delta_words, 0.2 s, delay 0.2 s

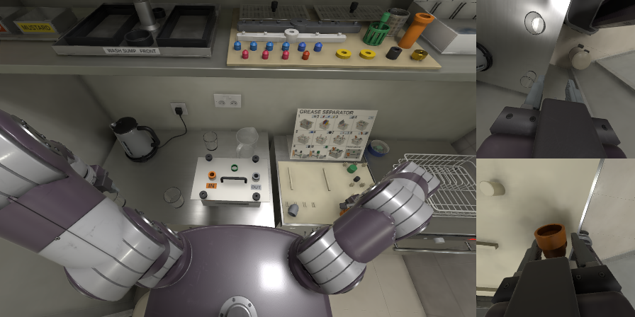R 530 894 276, 0 100 0, 30 0 -95, 60. L -393 544 216, 0 100 1, 13 1 -99, 44. Base. Camera 906, 0 83 56, 100 0 0

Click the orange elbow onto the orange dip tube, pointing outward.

R right 0 tipaway 0 close 26 L right 0 B500500500
